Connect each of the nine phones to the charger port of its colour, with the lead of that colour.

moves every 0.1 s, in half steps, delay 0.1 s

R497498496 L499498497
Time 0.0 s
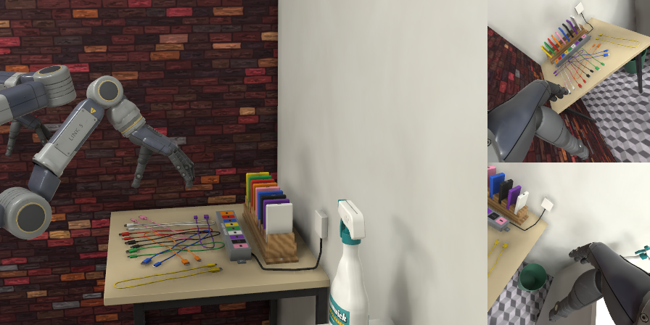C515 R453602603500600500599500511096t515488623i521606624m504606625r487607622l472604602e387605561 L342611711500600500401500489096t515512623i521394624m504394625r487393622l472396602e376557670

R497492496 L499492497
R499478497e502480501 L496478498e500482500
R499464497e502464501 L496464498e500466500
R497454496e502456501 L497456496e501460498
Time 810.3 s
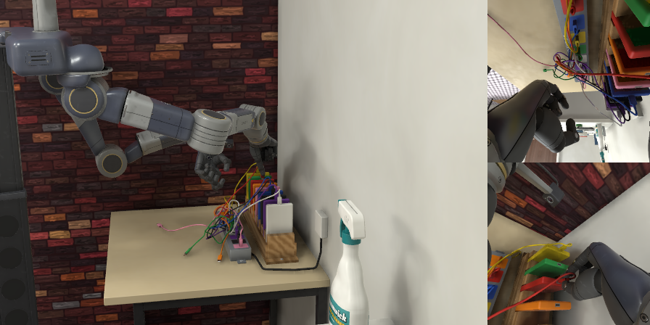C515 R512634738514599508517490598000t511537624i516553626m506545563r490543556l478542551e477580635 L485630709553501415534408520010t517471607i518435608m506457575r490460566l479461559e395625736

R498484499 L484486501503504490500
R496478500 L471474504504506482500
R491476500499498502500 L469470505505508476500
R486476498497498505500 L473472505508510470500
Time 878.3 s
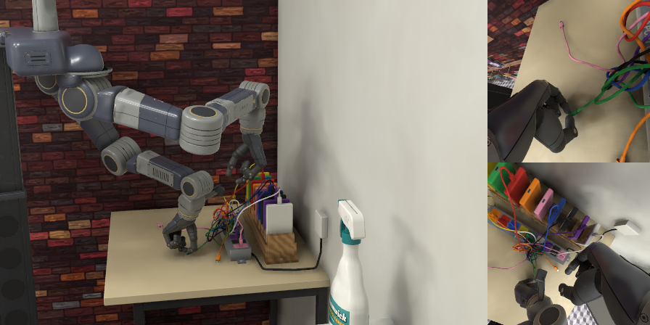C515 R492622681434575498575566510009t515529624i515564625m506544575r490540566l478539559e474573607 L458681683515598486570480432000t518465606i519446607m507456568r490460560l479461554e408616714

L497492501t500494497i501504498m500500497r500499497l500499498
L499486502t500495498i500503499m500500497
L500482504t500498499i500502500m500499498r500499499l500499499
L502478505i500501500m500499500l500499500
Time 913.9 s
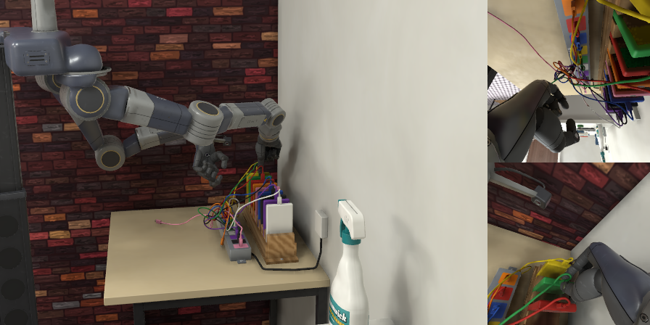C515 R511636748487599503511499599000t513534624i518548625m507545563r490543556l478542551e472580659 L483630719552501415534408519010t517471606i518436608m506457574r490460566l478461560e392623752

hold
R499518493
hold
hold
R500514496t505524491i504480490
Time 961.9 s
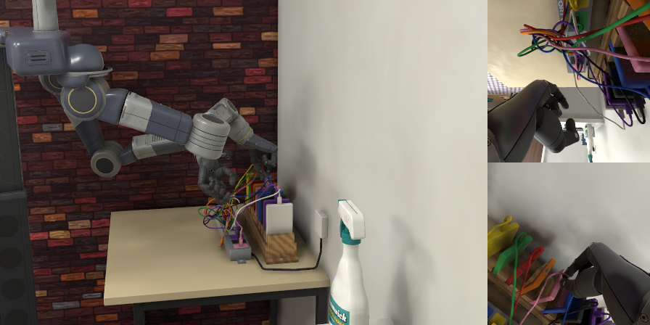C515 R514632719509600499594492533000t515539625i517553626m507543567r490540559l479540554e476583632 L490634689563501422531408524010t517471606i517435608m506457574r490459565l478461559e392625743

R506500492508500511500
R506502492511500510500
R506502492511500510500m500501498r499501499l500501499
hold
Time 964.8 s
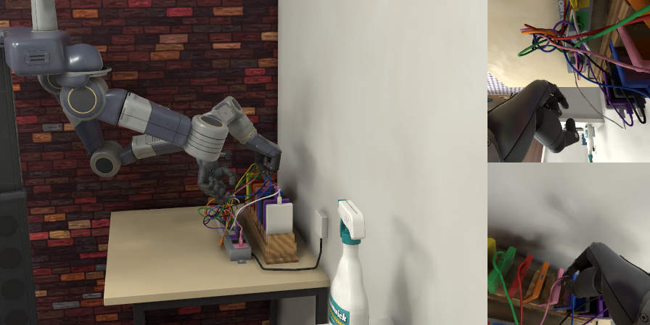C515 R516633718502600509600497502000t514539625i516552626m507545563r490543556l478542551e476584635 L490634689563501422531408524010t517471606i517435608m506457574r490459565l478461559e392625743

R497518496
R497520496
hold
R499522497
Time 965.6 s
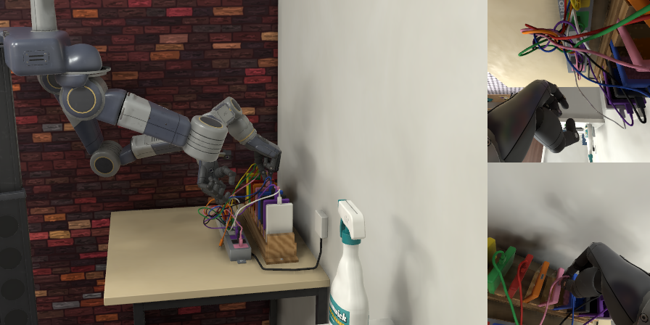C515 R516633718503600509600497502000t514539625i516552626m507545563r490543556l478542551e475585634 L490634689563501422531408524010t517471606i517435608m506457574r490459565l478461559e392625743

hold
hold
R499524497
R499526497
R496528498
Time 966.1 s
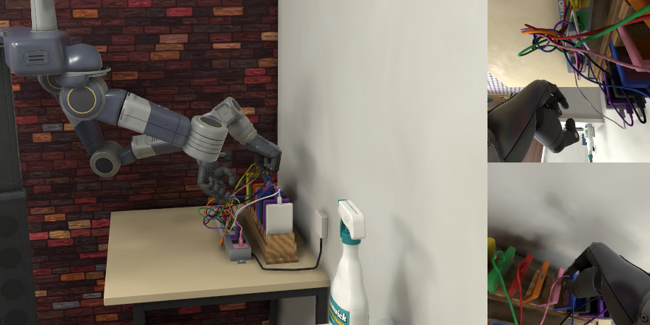C515 R517633718503600509600497502000t514539625i516552626m507545563r490543556l478542551e475585634 L490634689563501422531408524010t517471606i517435608m506457574r490459565l478461559e392625743

hold
R499524497
hold
hold
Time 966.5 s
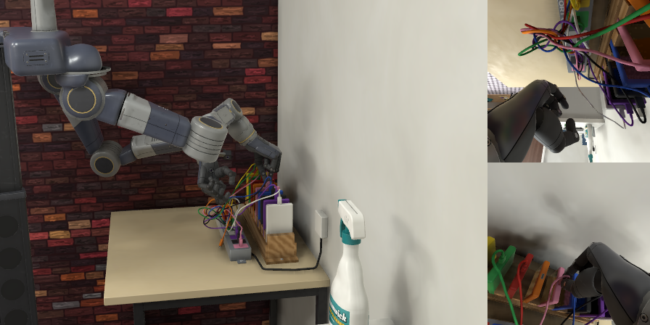C515 R517634718503600509600497502000t514538625i517552626m507545563r490543556l478542551e475585635 L490634689563501422531408524010t517471606i517435608m506457574r490459565l478461559e392625743

hold
R498520499
R496514498
R496510498
R498506499
R496502498
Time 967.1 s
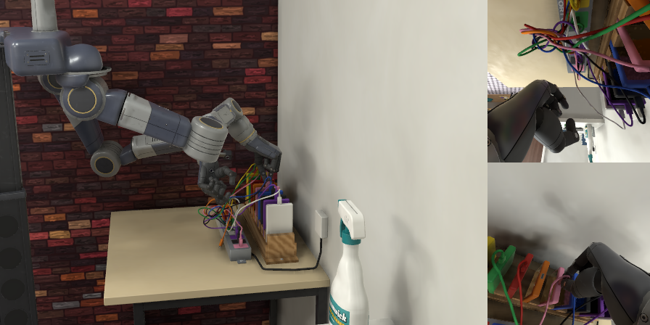C515 R516634718502600508600498502000t514538625i516552626m507545563r490543556l478542551e475585635 L490634689563501422531408524010t517471606i517435608m506457574r490459565l478461559e392625743

R496498498
hold
hold
Rt503513496i502489496m500500501r500500501l500500501
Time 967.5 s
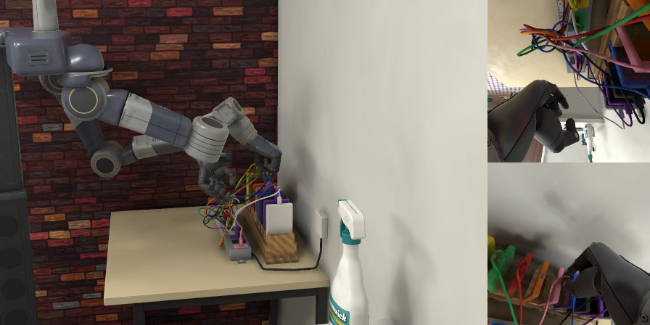C515 R517634718502600508600498502000t514538625i517552626m507545563r490543556l478542551e475585635 L490634689563501422531408524010t517471606i517435608m506457574r490459565l478461559e392625743

Rt502504498i500499499m500499505r500499504l500500503
Rt502493499i499510500m500499506r500498507l501498507
Rt501489499i498513499m500498508r500498508l501498504
Rt501488500i499514499m500499507l500499503
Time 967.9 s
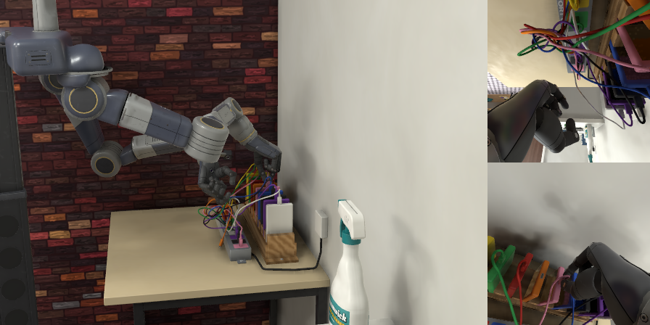C515 R516634718502600508600498502000t515536624i516556626m507544568r490541561l478540555e475585635 L490634689563501422531408524010t517471606i517435608m506457574r490459565l478461559e392625743

Rt500493500i499508500r500499503l500500502
Ri500503500r500500502
hold
R498498499i500499500r500500501l500500501
R498496499
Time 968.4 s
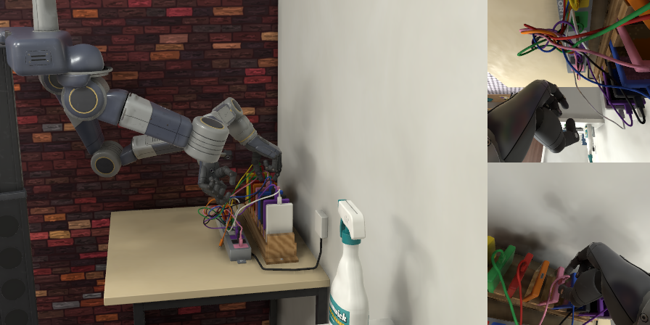C515 R516634718502600508600498502013t515527624i515567625m507543574r490540566l478540558e475585635 L490634689563501422531408524010t517471606i517435608m506457574r490459565l478461559e392625743

R498494499
R497492501l501499501
R497492501
hold
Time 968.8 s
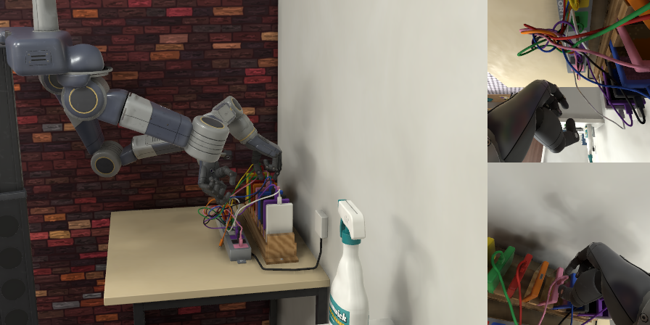C515 R516633718502600508600498502013t515527624i515567625m507543574r490540566l479539559e476585635 L490634689563501422531408524010t517471606i517435608m506457574r490459565l478461559e392625743

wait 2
Lt500501501i499499502
Lt501507509i498491511
Lt501522517i497476517
Lt499531516i498467513
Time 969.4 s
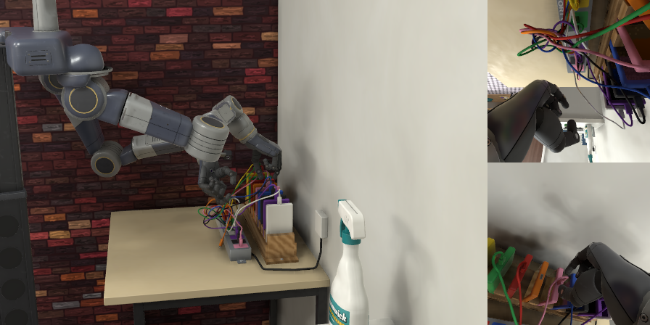C515 R516632718502600508600498502013t515527624i515567625m507543574r490540566l479539559e476585635 L490634689563501422531408524017t518474612i516429615m506457574r490459565l478461559e392625743

Lt500533508i500473505
Lt498521501i501483499
Lt498511499
hold
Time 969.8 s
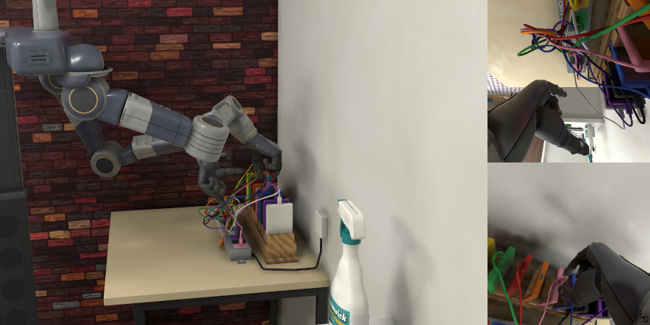C515 R516632718502600508600498502013t515527624i515566625m507543574r490540566l479539559e476585635 L490634689563501422531408524069t517510624i515396624m506457574r490459565l478461559e392625743

hold
R497492496t500501500i500499500 L487504481514514489500t499490501i500506502
R498486495t500505499i500495499m500500499r500500498l500500499 L476508462527526480500t500483502i500511502e510494507
R498482495t500501500i500498500m499500500r500500499l500501500 L469510454534532476500t500484501i500511501
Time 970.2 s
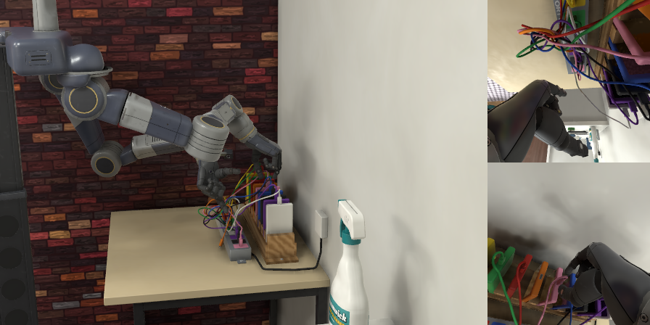C515 R516631717502600508600498502012t515527624i515566625m507543574r490540566l479539559e476584634 L489635686557504418528405515065t515506624i515397625m506457574r490459565l478461559e392625743

R498482495t501505499i501495499m500500499r500500499l500500499 L468510456534534474500t500488500i500512500
R498480495t500500501i500499500m500500501r500500501l500500501e505486498 L466512455533536472500t500489500i500510500
R498476495t500499501i500502501 L465514457536538471500t500486500i500512500
R496472494i499503501 L464514459536540471500t500486500i500511500
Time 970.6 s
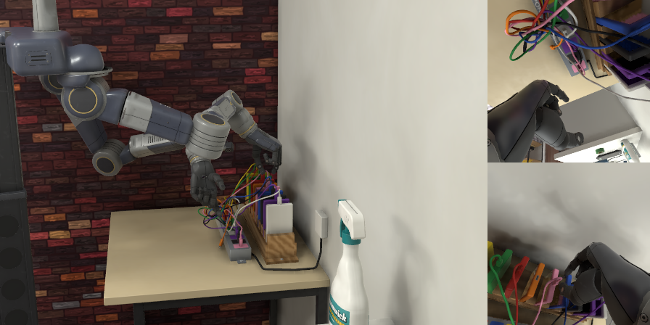C515 R516628716502600508600498502007t515531624i516562625m507543573r490540565l479539559e476583633 L482637677539515409511401489043t515491624i515411626m506457574r490459565l478461559e393624743

R497472492 L464512460536542471500i500511500
R498474490500500504500 L463514462537544469500t500492500i500512500
R496478489500500509500 L463516467537544469500t500492500i500512500
R495480487499500511500 L464516469538544467500t500501500i500504500e517488506
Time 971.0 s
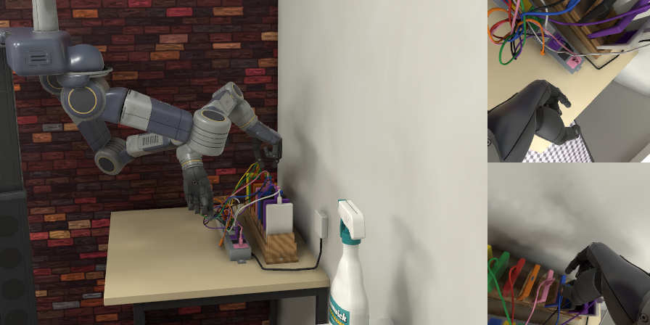C515 R516622715500600508600500502010t515529625i515565626m507543574r490540566l479539560e477580632 L473642667512537408477411461020t515476625i515427626m506457574r490459565l478461559e396623743

R494482484501500512500 L465516472538546467500t500495499i500507499m500500499
R491482482501500516500 L467516477540548468500t500497500i500504500m500500501
R484486477501500521500 L467518480541548466500i500505500
R481488471501498525500 L472520484541550466500t500501500i500501500
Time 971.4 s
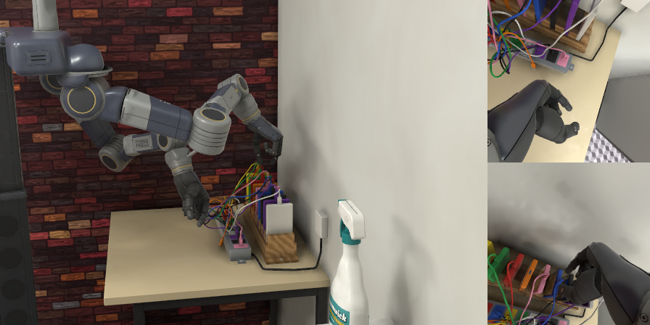C515 R515618711489599509599511502010t515529625i515565626m507543574r490540566l479539560e477579630 L465647662494562422442434452011t515472624i515435625m507457574r490459565l478461559e399621744

R475490468502496528500 L474520490542550467500t500495499i500506499m500500499
R473494469500496527500e498500477 L478522494542548467500t499500500i500501500m500499500e523484507
R467500471501494525500e498502477 L483522499542548467500t500495499i500505499m500500499l501500500e524482509
R463506471502492523500 L488522506542548467500t500500501i500498500m500500501e523482509
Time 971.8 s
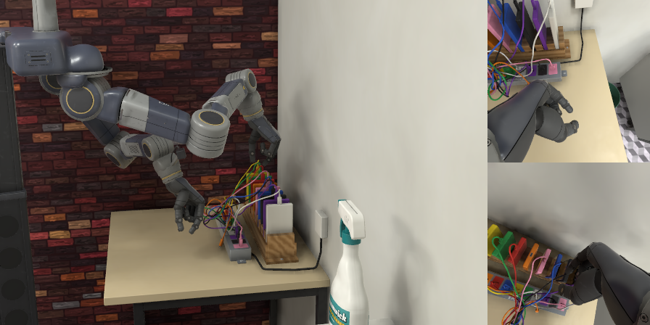C515 R509617704470595509595530505010t515529625i515565626m507543574r490540566l479539560e477579625 L460653661489585449413467464008t515470624i515438625m507457574r490459565l478461559e403618744

R457512473503492521500 L491524509544548468500e521482508
R457516475502490519500 L496526513546546469500e521480508
R455520478503490517500 L500524518546546469500t500501500e523478509
R453526482503492512500 L503524521545544471500e522476510
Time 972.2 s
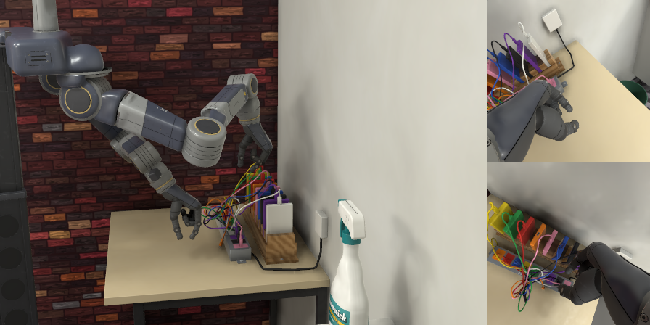C515 R500620698455589509589544512010t515529625i515565626m507543574r490540566l479539560e475583619 L459659665499599484400498493008t515469625i516437625m507457575r490459565l479461559e408614746

R452528484502492510500 L508524526546542473500
R451528486502492510500 L510522529546542473500
R452530488502494510500 L511520532546542473500
R453532491503496508500 L513520533545538475500e523472511
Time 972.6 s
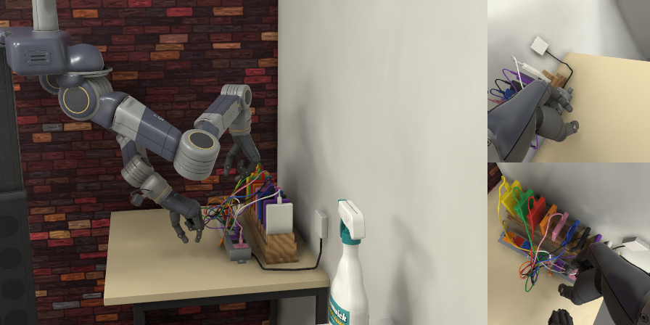C515 R490626695447585508584551518010t515529625i515565626m507543574r490540566l479539560e471589614 L462664672520597516405515528009t515470625i516437625m507457575r490459565l479461559e413609748

R452534493502498505500 L515518534544536477500e525470508
R454534494500498504500 L514516536545536480500e523470509
R458532495500498504500 L515514538545536480500e520470509
R463526498500498504500 L514512536543534480500e519472507
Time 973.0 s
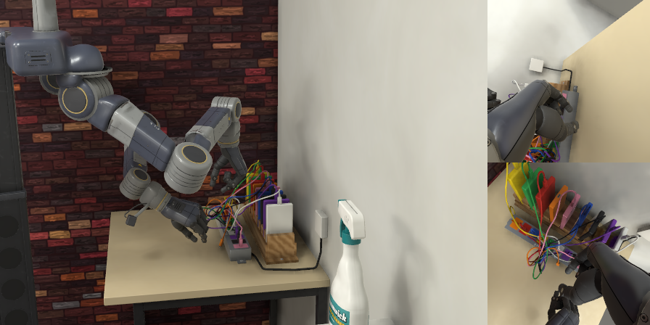C515 R480633693444582508582554520010t515529625i515565626m507543574r490540566l479539560e466596610 L467667680543582538420515558009t515470625i516437625m507457575r490459565l479461559e418603750

R472522498500498504500 L514512536542530482500e518474504
R476520500 L514510536539530483500e516474503
R478518500501500503500 L511508532536528486500e513476504
R485510499 L506506520522516491500e508486502
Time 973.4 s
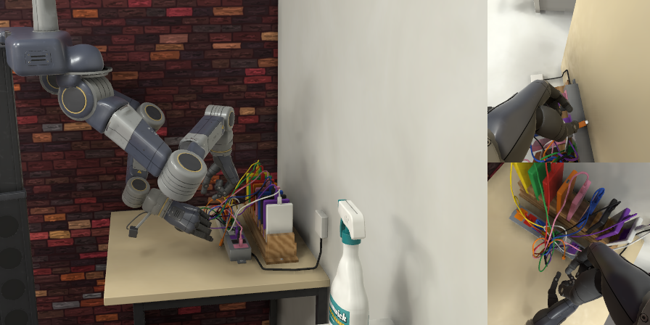C515 R474638693441581508580556521010t515529625i515565626m507543574r490540566l479539560e463600609 L471669688563561548438503578009t515470625i516437625m507457575r490459565l479461559e421597751

hold
L497498501
hold
L501500503
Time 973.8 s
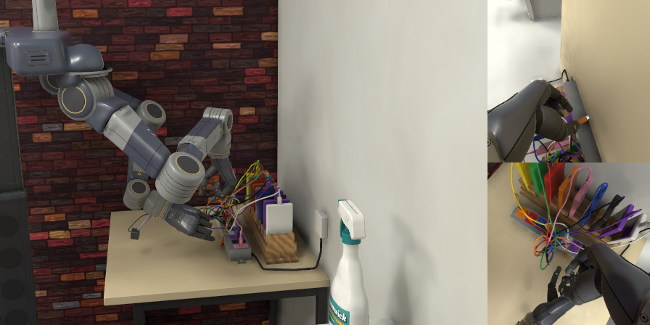C515 R473639692441580508580557521010t515529625i515565626m507543574r490540566l479539560e462601608 L472670690567556548442500581009t515470625i516437625m507457575r490459565l479461559e422596751

L511512510498504499500
L522524519495508497500
L526528524495508497500
L524524520496506498500e489508515
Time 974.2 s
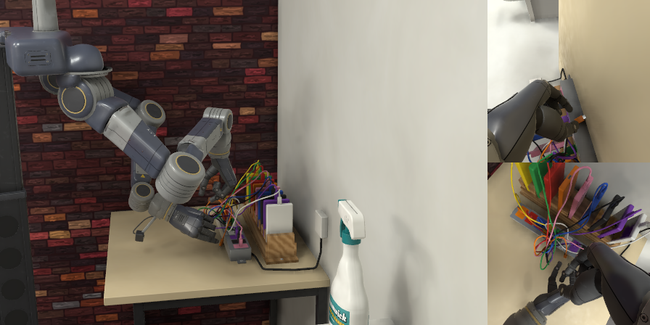C515 R473639692441580508580557521010t515529625i515565626m507543574r490540566l479539560e462601608 L476673692569556545444502583009t515470625i516437625m507457575r490459565l479461559e422596753

L517518515e485514513
L511510510e487514509
L505506504e491508505
L503502504
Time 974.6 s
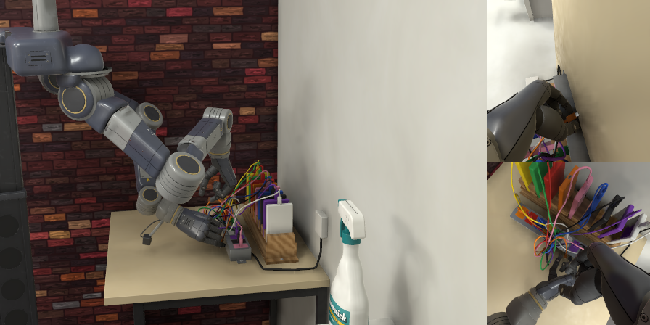C515 R473639692441580508580557521010t515529625i515565626m507543574r490540566l479539560e462601608 L480677695570557543446503584009t515470625i516437625m507457575r490459565l479461559e419598756

R497500501 L501500503
hold
Li499499501
hold
Lt500495500i500502501
L503500504t500494500i500504500
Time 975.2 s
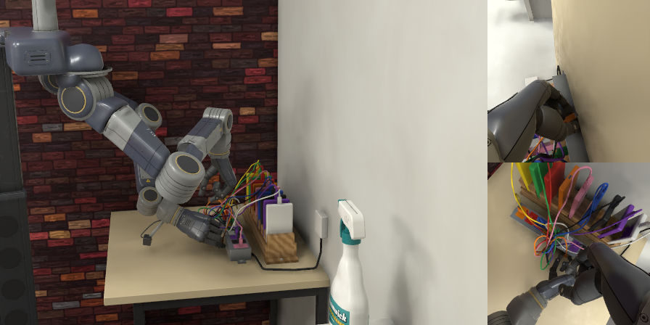C515 R473639692441580508580557521010t515529625i515565626m507543574r490540566l479539560e462601608 L480677695570557543446503584008t515470625i515438625m507457575r490459565l479461559e419599756

L503502504t500494500i501505500
hold
Lt501495498i501503499m500500499
Lt501491496i501507497m500500497r500500498l500500498
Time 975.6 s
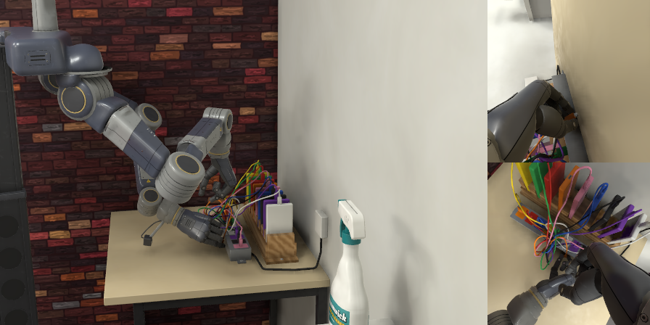C515 R473639692441580508580557521010t515529625i515565626m507543574r490540566l479539560e462601608 L480677695571557543446503584002t515466625i516442626m507457575r490459565l479461559e418599756

Lt501488496i501510496r500500497
Lt501491497i501509497m500500497l501500497
Lt501495499i501505499m500500497r500500497
Lt501493498i501506498m500500497r500500497l501500498
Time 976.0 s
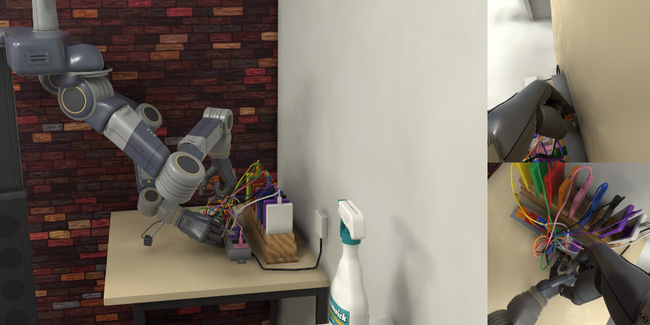C515 R473639692441580508580557521010t515529625i515565626m507543574r490540566l479539560e462601608 L480678695570557543446503584000t515465624i516442625m507457571r490459563l479461557e418599756

Lt501494499i501505499m500500497l500500498
R499498497 L498498499t500495499i500503499m500500497r500499497l500500498
R507496486498496499500 L493492492m500500497l500499499
R516494472496494498500 L487484485l500499499
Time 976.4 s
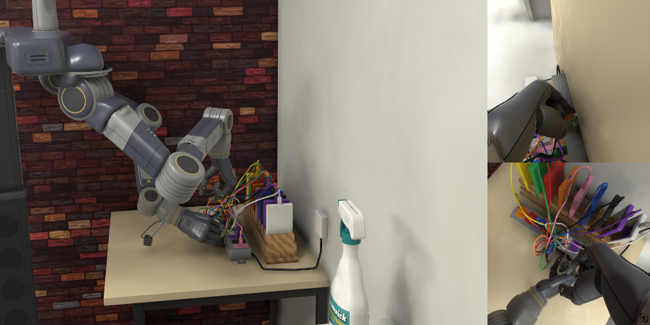C515 R473639692441580508580557522010t515529625i515565626m507543574r490540566l479539560e462601608 L480677695570556543446503584001t515465624i516442625m507456568r490459559l479461554e418599756

R519492465496492498500 L481480480i501505499
R520494463497490501500 L480478477500502500500
R520498463497490501500e501486479 L481478475502502501500i501505498r500500501
R520502463496490498500 L479478474502502501500
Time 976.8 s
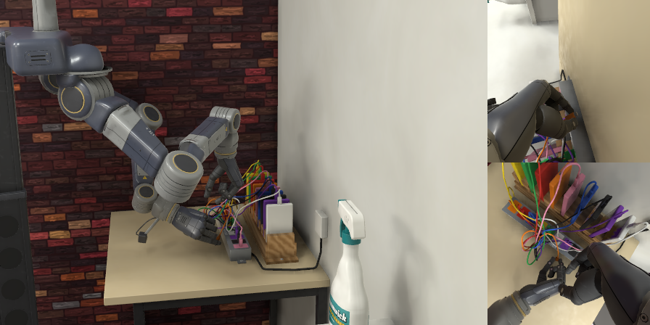C515 R478638684441580502578557525010t515529625i515565626m507543574r490540566l479539560e461600604 L477673691571557542447503585001t515465624i516441626m507456566r490459559l479460553e419598755

R515508465496490498500 L480478473502504501500
R510514469496492498500 L481480471504506502500e511490485
R505522476496492498500 L480482468504506500500e513490482
R502528481498492499500 L480482468504506502500
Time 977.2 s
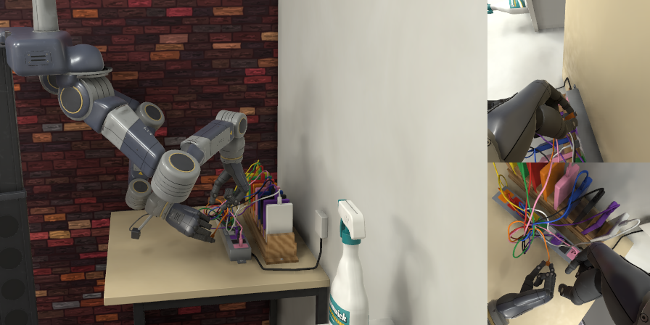C515 R481641677442581496577557529010t515529625i515565626m507543574r490540566l479539560e460598600 L473669685571556542449501586001t515465624i516442625m507456566r490459560l479460553e421597753

R499532484498494499500 L483482472505506503500
R494536488498494499500 L484484473505506503500
R493538492498494499500 L484486473504506502500
R494534495 L487486476502506501500
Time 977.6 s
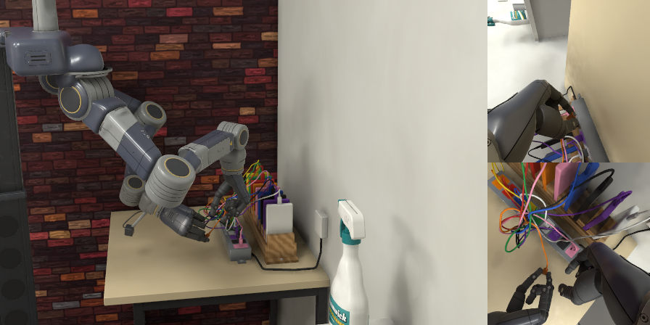C515 R481648673442581492575557533010t515529625i515565626m507543574r490540566l479539560e457600598 L469666678572556540453497588001t515465624i516442625m507456566r490459560l479460553e423596749

R493520497498498499500 L491492487502504501500
hold
hold
L497498501
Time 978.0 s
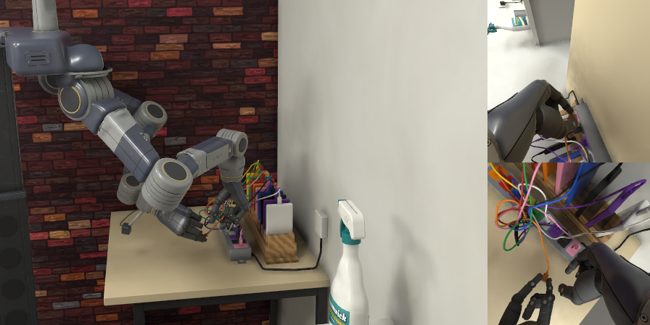C515 R481652672442581490575557533010t515529625i515565626m507543574r490540566l479539560e455602598 L468664675573556539455495589001t515465624i516442625m507456566r490459560l479460553e424596748

hold
hold
R494502504498496504500 L488496503503500493500
R488504507496492509500 L480492506506500487500
R484506510492490512500 L475492506508500484500
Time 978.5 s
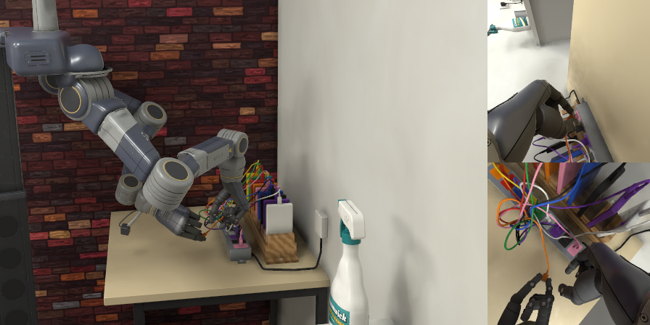C515 R480653673441580489573559534010t515529625i515565626m507543574r490540566l479539560e456602598 L467664676575553540455495589001t515465624i516442625m507456566r490459560l479460553e424596747

R483508512491490514500 L477492507508500484500
R483508512490490515500 L477492507508502484500e500506487
R483508512490490515500 L478492505508500484500
R483508512491490514500 L486494502
